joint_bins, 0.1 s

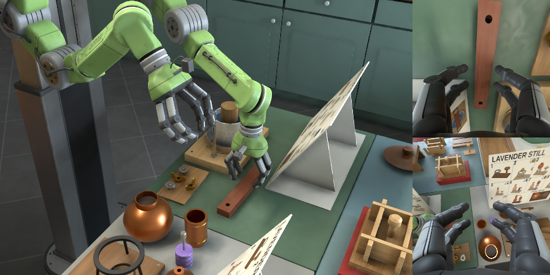R joints 8 -32 73 89 36 -110 125, 545 -265 1140, 64 -8 -77, -14 -99 0, 42, tips 18 -29 147, 18 29 147, -18 29 146, -18 -29 147. L joints -24 30 29 18 27 -92 51, 572 -25 854, 0 0 -100, -100 1 0, 48, tips 18 32 147, 18 -32 146, -18 -32 147, -18 32 147. Torso joints 824. Base. Camera 950 -974 1676, -39 73 -56, 88 48 1

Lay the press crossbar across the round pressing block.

128 128 128 128 128 128 128 86 128 128 128 128 128 128 128 128 128 128 128 128 128 127 127 129 127 130 124 97 128 128 128 128 128 128 128 128 128 128 128 128 128 128 128 128
